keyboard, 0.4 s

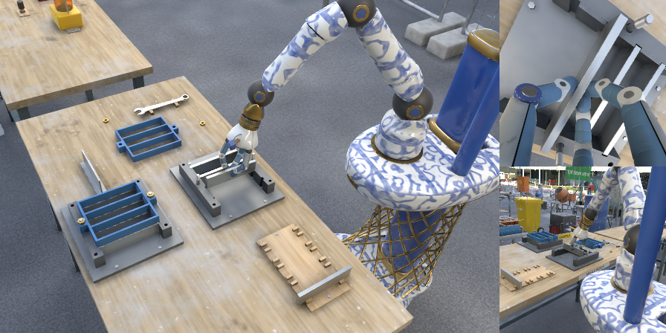R -4 951 1013, -29 93 -24, -57 3 82, 5, tips 0 -15 147, 6 5 144, -7 5 144. Base. Camera 1031, 4 68 73, 100 -5 0

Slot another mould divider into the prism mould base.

> f4 l1 x5
